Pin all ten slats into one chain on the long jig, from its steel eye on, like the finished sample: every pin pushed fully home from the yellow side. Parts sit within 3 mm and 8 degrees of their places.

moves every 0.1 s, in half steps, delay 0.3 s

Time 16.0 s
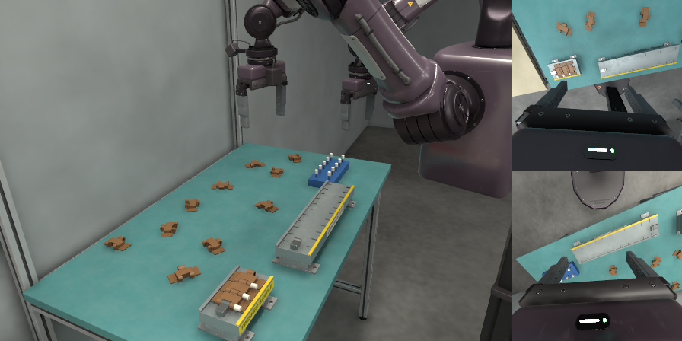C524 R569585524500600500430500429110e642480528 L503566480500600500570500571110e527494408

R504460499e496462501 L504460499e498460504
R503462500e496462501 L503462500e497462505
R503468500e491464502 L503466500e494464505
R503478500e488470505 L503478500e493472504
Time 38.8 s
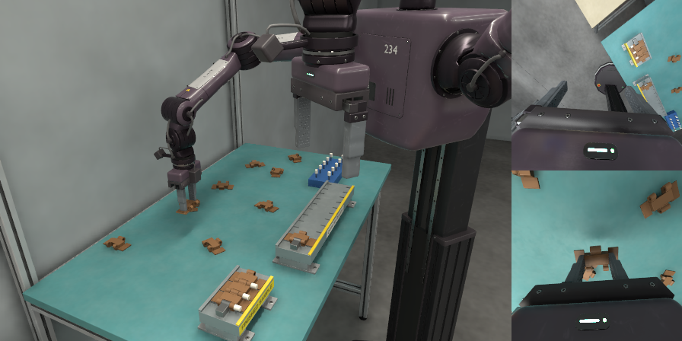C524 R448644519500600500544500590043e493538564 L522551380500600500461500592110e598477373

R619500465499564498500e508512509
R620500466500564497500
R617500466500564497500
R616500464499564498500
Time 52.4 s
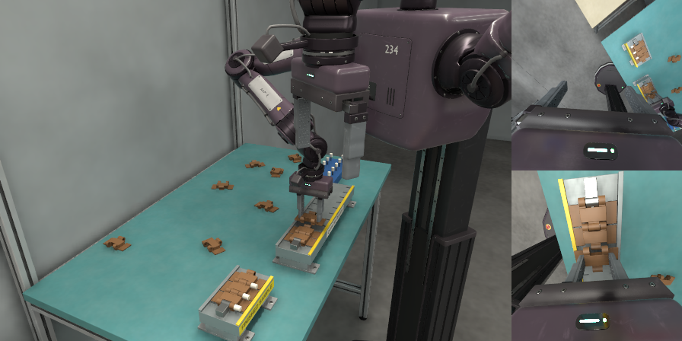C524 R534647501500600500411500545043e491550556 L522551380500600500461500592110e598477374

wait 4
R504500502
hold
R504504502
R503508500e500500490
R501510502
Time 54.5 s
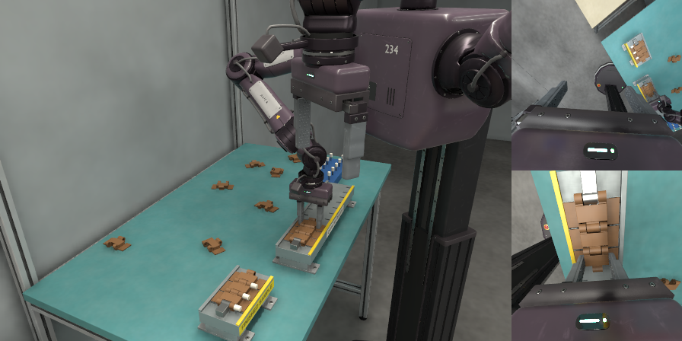C524 R534653501500600500411500545043e492552556 L522551379500600500461500592110e598477374

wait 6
R501500502500500500512
hold
R503500500
hold
hold
hold
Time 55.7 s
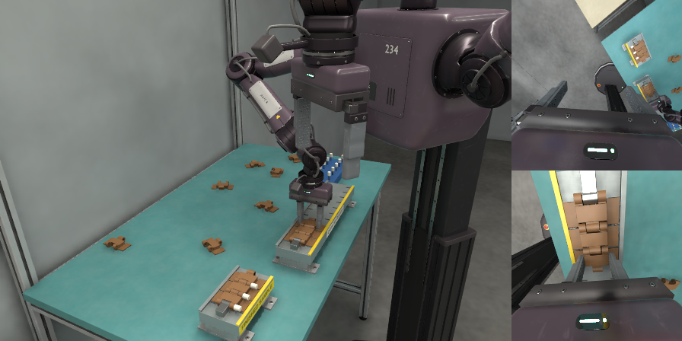C524 R534653501500600500411500545044e492552556 L522552379500600500461500592110e598477374

R501482502
R501464502
R501452502
R503450500
R503468500
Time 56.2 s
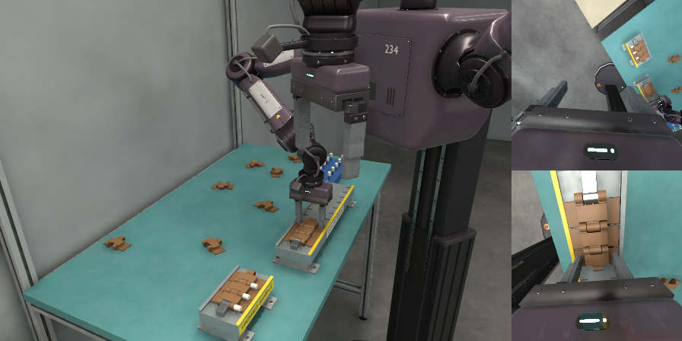C524 R534651501500600500411500545055e492552556 L522552379500600500461500592110e598477374

R501490502
R501498502
hold
hold
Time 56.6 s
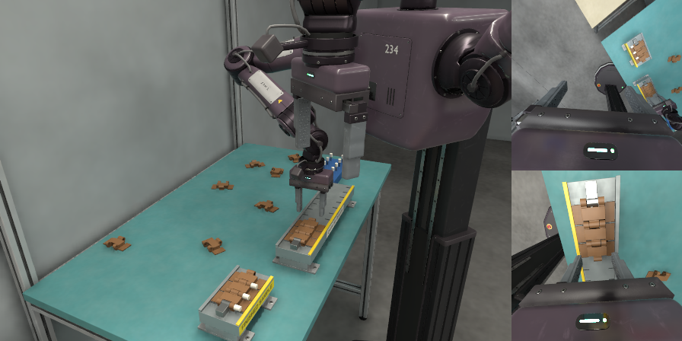C524 R535642501500600499411500545055e490548556 L522551379500600500461500592110e598477374

B503501504
B510504516
B520509533
B529513548
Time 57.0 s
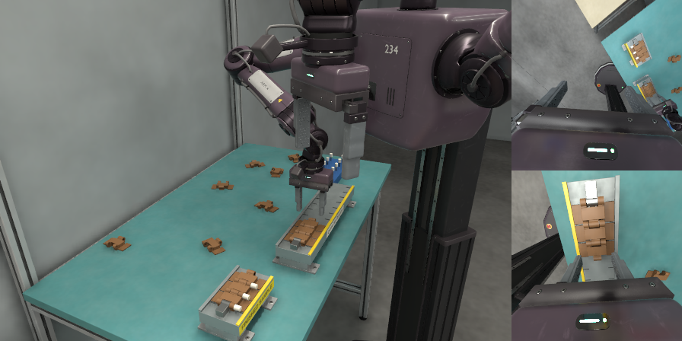C524 R534642501500600500411500545055e490548556 L522551379500600500461500592110e598477374

B536517558
B539519564
B539519564
B536517560
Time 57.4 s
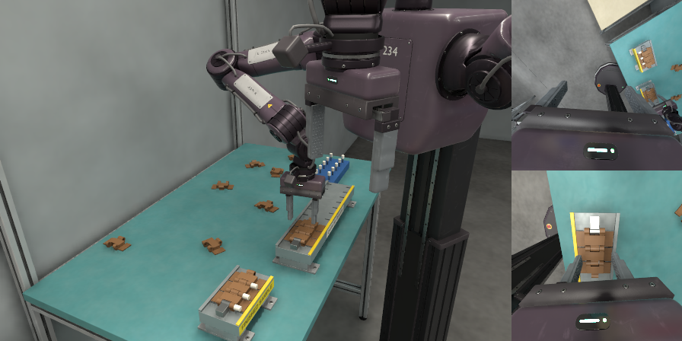C524 R526642486500600499406500535055e478548539 L527551365500600500450500587110e601477368

B530514550
B522510537
B513506521
hold
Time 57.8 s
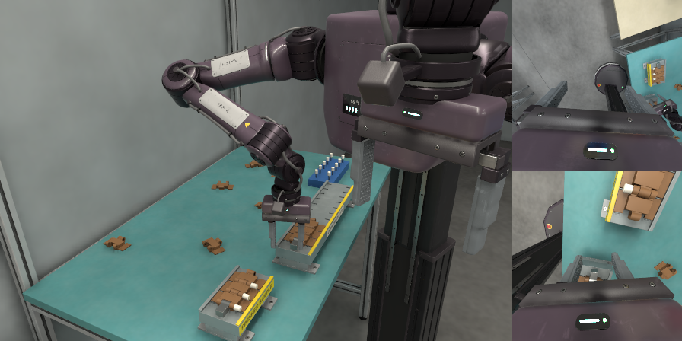C524 R514642457500600500401500516055e458548500 L539552337500600501435500576110e613477356

hold
hold
hold
hold
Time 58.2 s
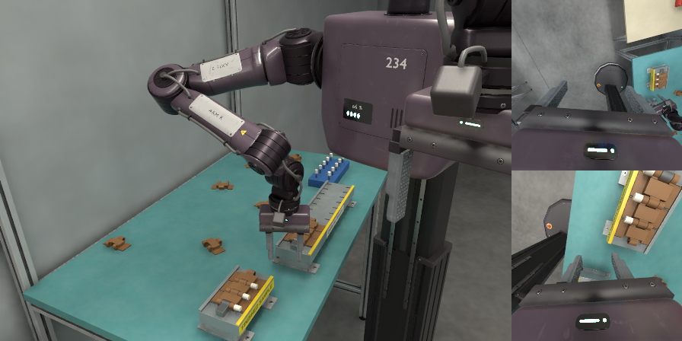C524 R513642448500600500401500510055e452548484 L545552330500600501431499572110e618477352

hold
hold
hold
hold
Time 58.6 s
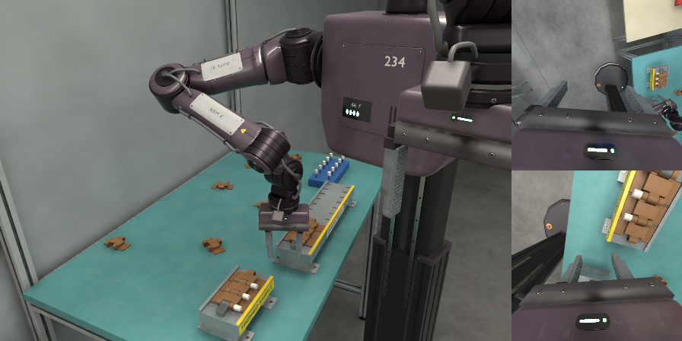C524 R513642450500600500401500511055e452548485 L544551331500600500431500572110e617477352

hold
R495500504500500500503
R487500506500502500500
R467498517500504500500
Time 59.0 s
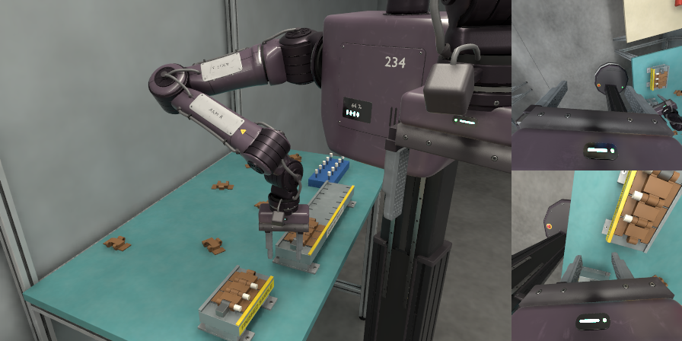C524 R513642449500600500401500511055e452548485 L544551331500600500431500572110e617477352

R446500529500504500500
R422510541500508500500
R404524548498510501500
R397548551497510500500
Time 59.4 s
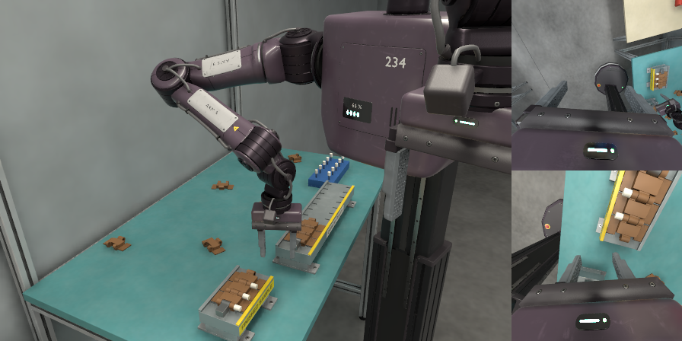C524 R509642451500600500401500512058e452546492 L544552331500600500431500572110e617477352

R393568552500510500500
R391560553500510500500
R391538551498510501500
R393518552500510503500
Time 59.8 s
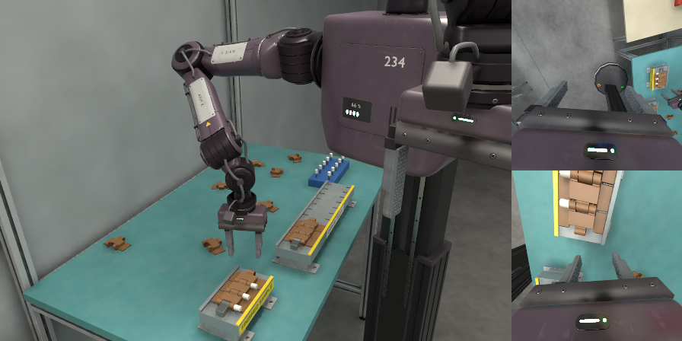C524 R486650463501600500402501520058e460540519 L544551332500600500431500572110e617477352

R394504554500510500500
R395498552500510500500
R394496551501510502500
R394498551501512502500
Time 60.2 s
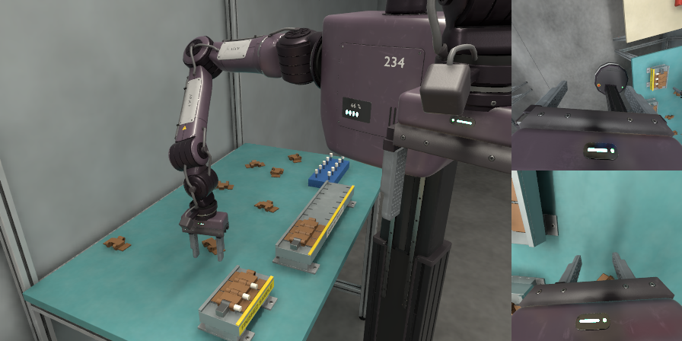C524 R464658473500600500404500527058e466538529 L544552331500600500431500572110e617477352

R394498551500512500500
R394498551500510500500
R394498551501510502500
R394498551500510503500
